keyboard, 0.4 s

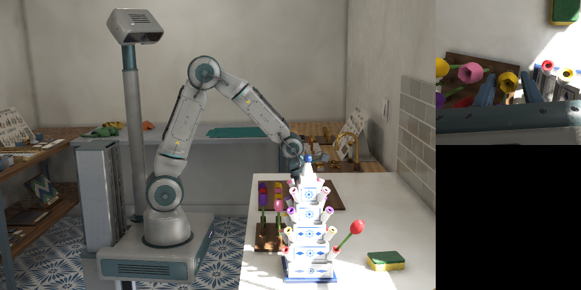R 289 542 1395, 33 94 6, 16 0 -99, 40. Base. Camera 1608, -1 23 97, 100 4 0

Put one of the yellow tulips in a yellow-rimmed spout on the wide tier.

> f2 x5
